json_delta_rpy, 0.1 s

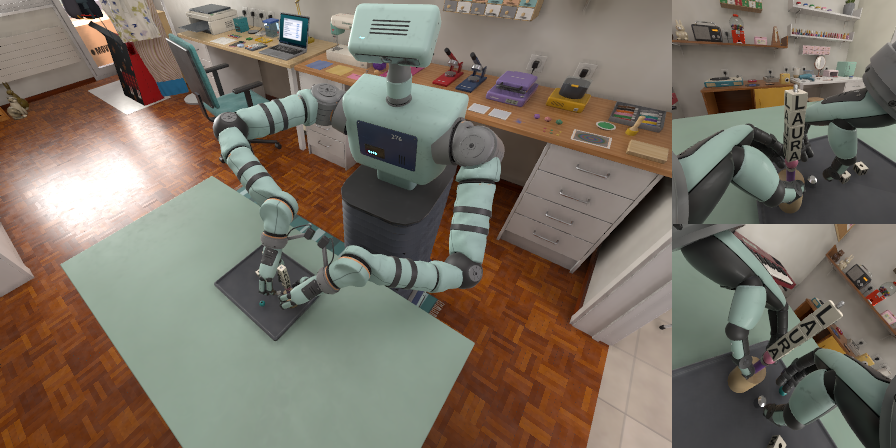R 582 -58 56, 0 0 -100, 98 19 0, 26, tips 13 20 104, 17 58 105, 3 59 105. L 581 -13 66, -7 -71 -71, -100 9 0, 27, tips 13 -19 104, 18 -59 105, 4 -59 105. Base. Camera 819 331 718, -55 -42 -73, -57 82 -5

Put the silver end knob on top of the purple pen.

{"right": {"position": {"x": 0.3, "y": -0.4, "z": -7.4}}, "left": {"grip": 0.25, "index": {"index_x": 0.0, "index_y": 1.7, "index_z": 0.0}, "middle": {"middle_x": 0.0, "middle_y": 1.6, "middle_z": 0.0}}}
